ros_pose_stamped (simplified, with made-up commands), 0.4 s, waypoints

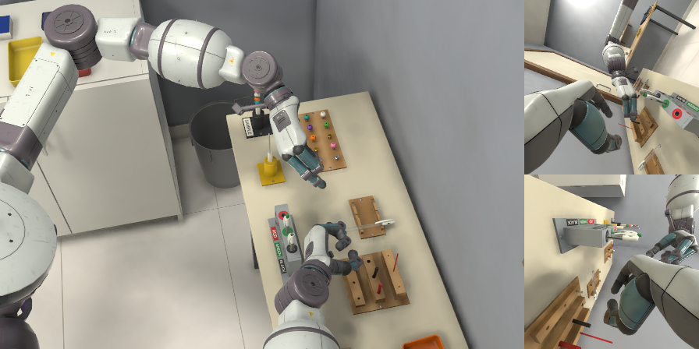R 826 -15 903, 86 5 -51, -3 100 5, 5, tips 24 40 133, 26 76 136, 9 55 92. L 798 130 1007, 46 -47 -75, 30 88 -37, 26, tips 22 -26 153, 22 -92 155, 9 -54 93. Base. Camera 416 -693 2241, 17 56 -81, 94 -34 -3
right_pose: {position: {x: 0.8262, y: -0.0150, z: 0.9030}, orientation: {x: 0.000, y: 0.869, z: 0.030, w: 0.494}}
right_gripper: {position: 0.0046}
right_thumb: {thumb_x: 0.0242, thumb_y: 0.0405, thumb_z: 0.1332}
right_index: {index_x: 0.0264, index_y: 0.0762, index_z: 0.1355}
right_middle: {middle_x: 0.0088, middle_y: 0.0547, middle_z: 0.0925}
left_pose: {position: {x: 0.7981, y: 0.1298, z: 1.0066}, orientation: {x: 0.094, y: 0.932, z: -0.225, w: 0.269}}
left_gripper: {position: 0.0260}
left_thumb: {thumb_x: 0.0215, thumb_y: -0.0265, thumb_z: 0.1533}
left_index: {index_x: 0.0218, index_y: -0.0917, index_z: 0.1549}
left_middle: {middle_x: 0.0086, middle_y: -0.0540, middle_z: 0.0927}
base: {forward: 0.0000, left: 0.0000, turn_left: 0.000}

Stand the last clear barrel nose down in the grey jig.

right_pose: {position: {x: 0.8262, y: -0.0150, z: 0.8680}, orientation: {x: 0.008, y: 0.868, z: 0.027, w: 0.495}}
right_gripper: {position: 0.0045}
right_thumb: {thumb_x: 0.0233, thumb_y: 0.0404, thumb_z: 0.1335}
right_index: {index_x: 0.0264, index_y: 0.0761, index_z: 0.1355}
right_middle: {middle_x: 0.0088, middle_y: 0.0546, middle_z: 0.0917}
left_pose: {position: {x: 0.8545, y: 0.1094, z: 0.9766}, orientation: {x: 0.064, y: 0.976, z: -0.146, w: 0.145}}
left_gripper: {position: 0.0126}
left_thumb: {thumb_x: 0.0213, thumb_y: -0.0321, thumb_z: 0.1524}
left_index: {index_x: 0.0226, index_y: -0.0828, index_z: 0.1550}
left_middle: {middle_x: 0.0085, middle_y: -0.0541, middle_z: 0.0934}
base: {forward: 0.0001, left: 0.0000, turn_left: 0.000}
